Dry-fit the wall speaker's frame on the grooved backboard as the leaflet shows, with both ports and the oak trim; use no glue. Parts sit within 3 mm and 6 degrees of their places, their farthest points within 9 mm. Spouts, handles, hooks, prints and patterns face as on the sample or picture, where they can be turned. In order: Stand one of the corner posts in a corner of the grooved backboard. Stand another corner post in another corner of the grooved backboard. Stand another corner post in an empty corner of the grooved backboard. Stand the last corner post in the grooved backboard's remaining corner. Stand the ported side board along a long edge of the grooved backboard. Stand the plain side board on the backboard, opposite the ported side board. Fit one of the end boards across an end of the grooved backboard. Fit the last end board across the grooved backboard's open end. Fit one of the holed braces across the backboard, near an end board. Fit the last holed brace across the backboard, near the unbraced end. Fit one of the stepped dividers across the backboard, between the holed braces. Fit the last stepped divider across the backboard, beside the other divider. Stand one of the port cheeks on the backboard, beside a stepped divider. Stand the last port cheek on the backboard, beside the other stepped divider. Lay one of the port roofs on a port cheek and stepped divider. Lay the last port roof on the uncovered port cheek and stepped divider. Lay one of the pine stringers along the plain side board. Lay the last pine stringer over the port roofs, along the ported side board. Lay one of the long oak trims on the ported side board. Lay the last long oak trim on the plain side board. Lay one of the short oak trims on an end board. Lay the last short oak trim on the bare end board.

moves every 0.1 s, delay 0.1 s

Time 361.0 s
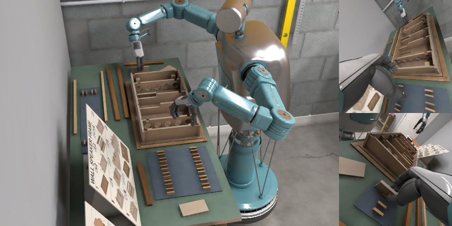C538 R463788723500600501518501402020t515530624i521564625m504564626e517729778 L517756571500600500577500436065t515493625i521413626m504413625e597731532

R500500500t500503500i500497500m500496500
Rt500505500i500495500m500494500
Ri500495500m500494500
Rt500504500i500495500m500494499
Rt500504500i500495500m500494500
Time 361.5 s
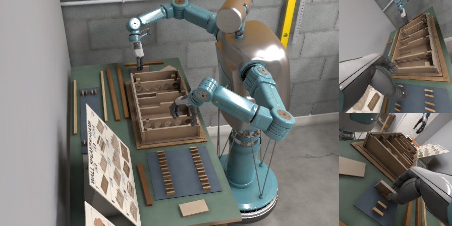C538 R463788723500600501518501402009t516534624i521559626m504558626e517729778 L517756571500600500577500436065t515493625i521413626m504413625e597731532

Rt500504500i500495500m500494500
Rt500499500i500494500m500500499
Rt501513496i499492497m501495497
Rt503527488i499485492m501491495
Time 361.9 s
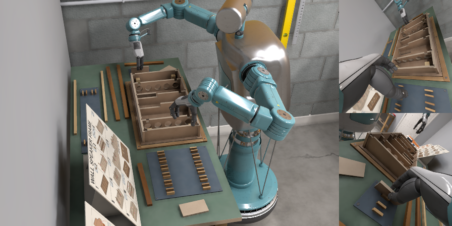C538 R463788723500600501518501402006t516534625i521555626m504555626e517729778 L517756571500600500577500436065t515493625i521413626m504413625e597731532

Rt504537481i498479488m501488494
Rt504535482
Rm501487494
hold
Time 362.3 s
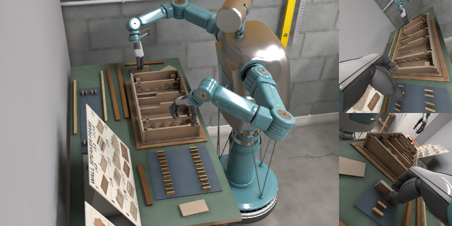C538 R463788723500600501518501402003t516537624i522555625m505555625e517729778 L517756571500600500577500436065t515493625i521413626m504413625e597731532

Rt504533483
hold
hold
R500491500e501493500
R500480500e503489501
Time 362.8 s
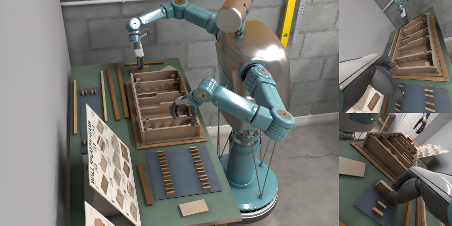C538 R463787723500600501518501402003t516537624i522555625m506555626e517728778 L517756571500600500577500436065t515493625i521413626m504413625e597731532

R501466497e502487500
R502457492e503483499
R504454481500500501500
R506460469501500501500
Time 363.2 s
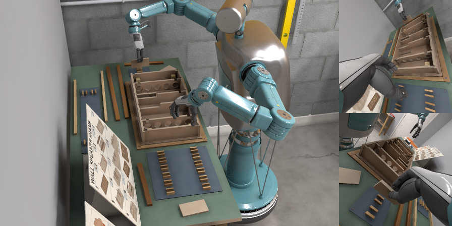C538 R464771719499600500517501402003t516537624i522555625m506555626e518722777 L517756571500600500577500436065t515493625i521413626m504413625e597731532

R508472458501500502500
R510484451501500502500e488487483
R511493447501500502500t505533483m498486492e487486478
R511498446501500502500e486488476
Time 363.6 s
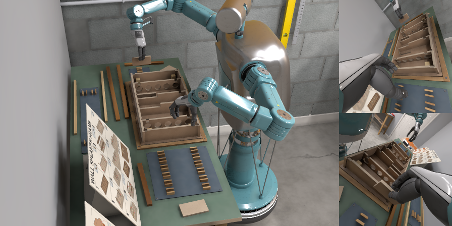C538 R468762700496600503518503402003t516537624i522555625m505555626e514716770 L517756571500600500577500436065t515493625i521413626m504413625e597731532

R511500446501500503500e486489474
R511500446m503489495e486489471
R512499446501499502500e486487466
R511500446501499503500e487488464
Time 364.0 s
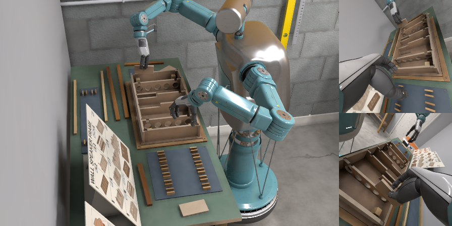C538 R472762678493600505518506402002t517537624i522555625m502554625e507711758 L517756571500600500577500436065t515493625i521413626m504413625e597731532

R511500446501500503500e488489461
R511501446500500502500e490491460
R511501446501500502500t502533483m503489494e492491455
R511500446501500503500e495491454
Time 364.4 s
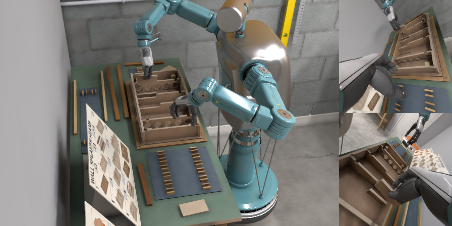C538 R477763655490599506518508402002t517537624i522555625m503554625e503706740 L517756571500600500577500436065t515493625i521413626m504413625e597731532

R511500446501500503500e497494453
R511501447500499503500e499497452
R511510450501499502500e500503452
R509521454501500502500e502506455
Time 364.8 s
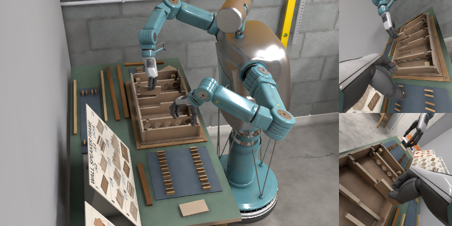C538 R481764633486599508518511402002t517537624i522555625m506554625e502705720 L517756571500600500577500436065t515493625i521413626m504413625e597731532

R507532464
R505540477500500502500
R502537490
R500527497
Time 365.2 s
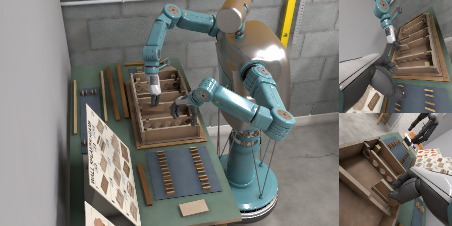C538 R483778622485598509518512402002t517537624i522555625m506554625e502712708 L517756571500600500577500436065t515493625i521413626m504413625e597731532

R500514500
hold
hold
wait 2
R497502499500496502500
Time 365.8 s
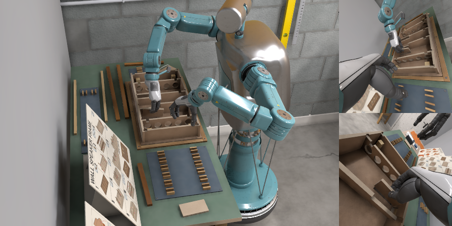C538 R483782622484598509518512402002t517537624i522555625m506554625e501713708 L517756571500600500577500436065t515493625i521413626m504413625e597731532

R494505499501493503500
R495506499501494502500
R498506500
R500505500
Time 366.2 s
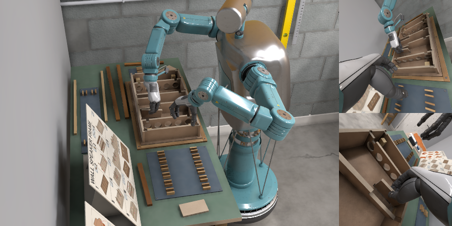C538 R482784622481598509524513404002t517537624i522555625m506554625e501716707 L517756571500600500577500436065t515493625i521413626m504413625e597731532

R501505500
R502503499
R503502499499500499500
R501502500496499496500e497506505
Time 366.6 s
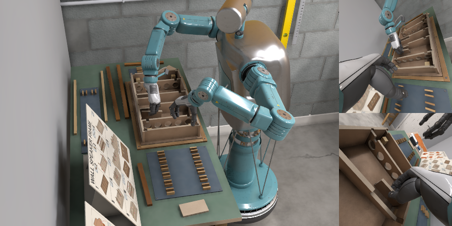C538 R482785622481598508525513404002t517537624i522555625m506554625e501717707 L517756571500600500577500436065t515493625i521413626m504413625e597731532

R498503502494499493500
R495504504493499491500
R495505504494500491500
R495505503496500493500
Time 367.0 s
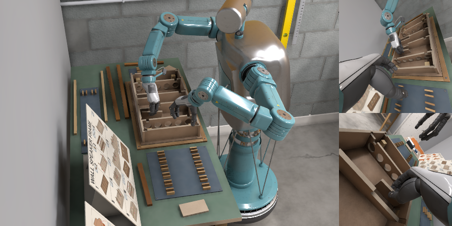C538 R481786623491600500526503404002t517537624i522555625m506554625e498724712 L517756571500600500577500436065t515493625i521413626m504413625e597731532

R496505502498500495500
hold
hold
R499503500500500500500
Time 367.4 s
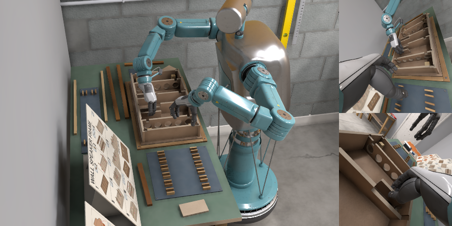C538 R481787623496600497526498404002t517537624i522555625m506554625e498726712 L517756571500600500577500436065t515493625i521413626m504413625e597731532

hold
hold
R500505501
R500507501
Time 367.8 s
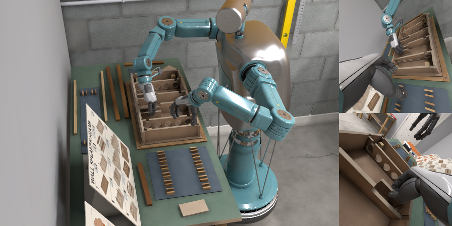C538 R480787623496600497526498403002t517537624i522555625m506554625e498727712 L517756571500600500577500436065t515493625i521413626m504413625e597731532

R500508501
R499508500
R499508500
hold
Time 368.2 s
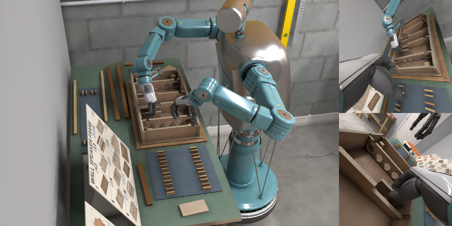C538 R480788623496600497526498403002t517537624i522555625m506554625e498727712 L517756571500600500577500436065t515493625i521413626m504413625e597731532

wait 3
R499504501500500500500
R499501501499500500500t500525489i498483492m499491495
R499500500t500509497i499494498m500497498
Rt500499500i499500500m501500500
Rt500499500i499501500m501501500
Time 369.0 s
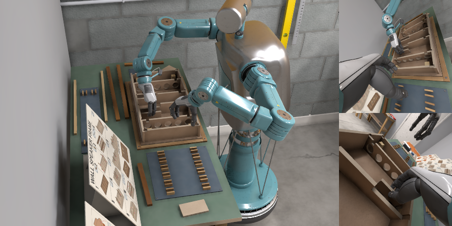C538 R480788623497600496526497403003t517537624i523556625m505555625e498727713 L517756571500600500577500436065t515493625i521413626m504413625e597731532

Rt500499500i500502500m500502500
Rt500499500i500502500m500502500
Rt499495500i500505500m500507500
Rt498494500i499505500m499506500
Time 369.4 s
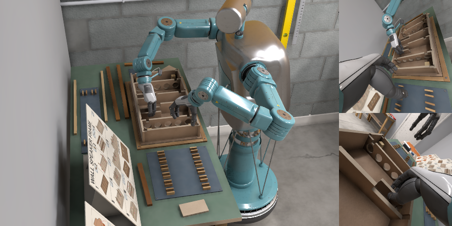C538 R480788623496600496526497403011t517533624i522559626m506559625e498727713 L517756571500600500577500436065t515493625i521413626m504413625e597731532

Rt498497500
hold
Rm499501500
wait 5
R500490500
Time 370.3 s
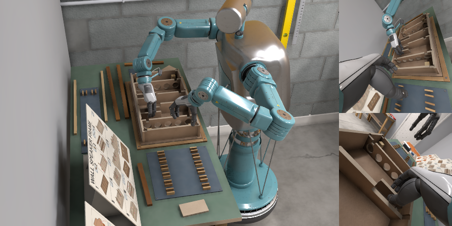C538 R480788623496600496526497404018t515530624i521563626m504563625e498727713 L517756571500600500577500436065t515493625i521413626m504413625e597731532

R500479502
R501465507500499500500e502478508
R503458515500498500500e502474516
R505463531500496500500e501477530
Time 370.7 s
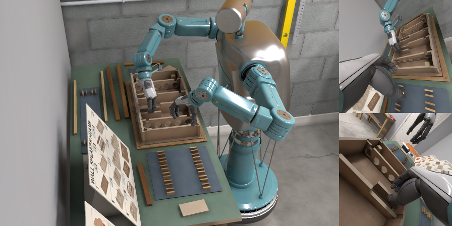C538 R480777625496600496527497404018t515530624i521563626m504563625e498720716 L517756571500600500577500436065t515493625i521413626m504413625e597731532

R508476545501493499500t500498500i500503500m500503500e500488541
R509489553501492499500t500492500i500508500m500508500e501495547
R509497556501491499500t500487500i500513500m500513500e504499550
R509501557501491499500t500483500i500516500m500516500
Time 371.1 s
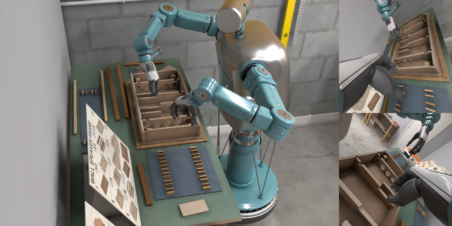C538 R483769640497600496534497406024t515527624i521566626m504567625e499716730 L517756571500600500577500436065t515493625i521413626m504413625e597731532

R510501557501491499500t500483500i500516500m500516500
R510501557501491499500
R510501557502491499500e515505544
R510501557502492499500e518503542
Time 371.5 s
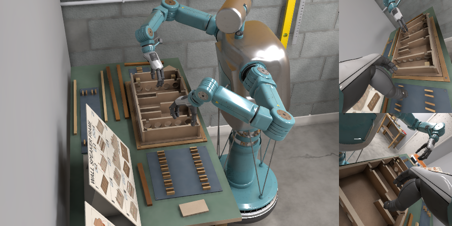C538 R488768667498600496547498412064t515507624i521586626m504586625e504719755 L517756571500600500577500436065t515493625i521413626m504413625e597731532

R510501557502492499500e520506541
R510501558501491499500e522507539
R509501557501491499500e524508537
R509501557501491499500e525506533
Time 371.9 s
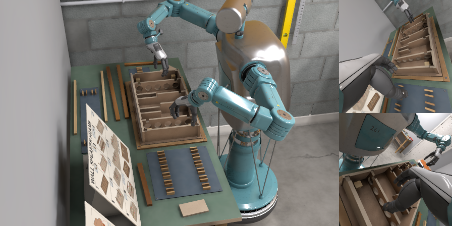C538 R492768690499600497557499418066t515506624i521587626m504587625e513721772 L517756571500600500577500436065t515493625i521413626m504413625e597731532

R510502557502491499500
R510503557502491499500
R509508556502491500500
R508518552501492500500
